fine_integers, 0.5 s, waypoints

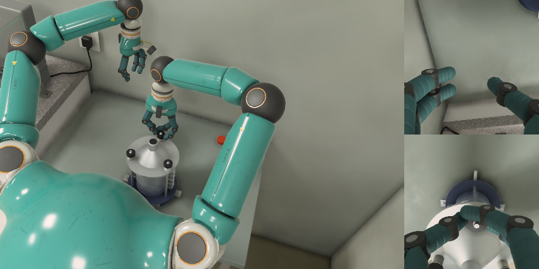R 418 17 202, -3 1 -100, 23 -97 -2, 4, tips 0 -12 144, 12 -4 138, -12 22 147. L 562 187 263, 0 0 -100, -100 9 0, 37, tips 0 28 146, 12 -27 146, -12 -26 146. Base. Camera -238 -270 999, 65 15 -74, 35 -93 12
41761,1655,20153,-31087,-3590,525,391,0,-1200,14379,1152,-414,13788,-1152,2215,14691,56157,18717,26340,21212,-23172,-59,3709,0,2759,14554,1152,-2690,14640,-1152,-2630,14626,0,0,0

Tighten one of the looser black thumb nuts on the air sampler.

41264,1319,20545,-31124,-3575,674,1074,0,-1582,14356,1151,39,13845,-1151,2600,14635,56041,18613,26408,21222,-23181,-61,3724,0,2714,14559,1151,-2694,14608,-1151,-2672,14616,-1,2,1
